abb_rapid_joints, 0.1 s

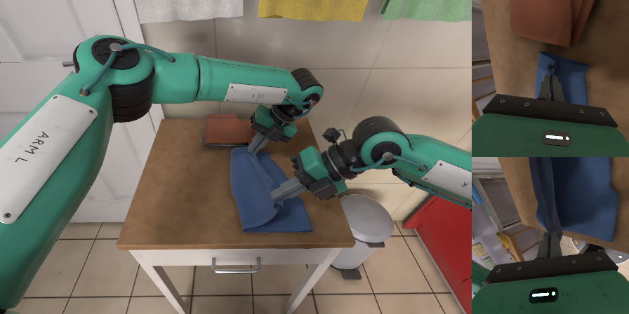R joints 62 56 -61 132 -83 62 -111, 422 -92 901, -1 70 -71, 1 -71 -70, 3. L joints 101 -8 -112 66 -80 101 -110, 611 -51 860, 1 48 -88, 2 -88 -48, 4. Torso joints 509. Base. Head 0 45. Camera 137 -2 1303, 70 0 -71, 0 -100 0
T_ROB_R: MoveAbsJ [62.1,55.9,-61.5,132.2,-83.4,61.7,-111.2], vmax, fine, tool0;
T_ROB_R: g_MoveTo 3.3;
T_ROB_L: MoveAbsJ [101.4,-7.8,-111.7,65.9,-80.3,100.7,-109.7], vmax, fine, tool0;
T_ROB_L: g_MoveTo 4.2;
Set_torso [509.4];
Set_base [0.0,0.0,0.0];
Set_head [0.1,45.0];

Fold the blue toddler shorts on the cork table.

T_ROB_R: MoveAbsJ [59.2,57.6,-60.7,132.0,-82.1,58.3,-114.8], vmax, fine, tool0;
T_ROB_R: g_MoveTo 2.4;
T_ROB_L: MoveAbsJ [101.0,-9.2,-112.5,64.3,-80.5,102.0,-110.1], vmax, fine, tool0;
T_ROB_L: g_MoveTo 1.7;
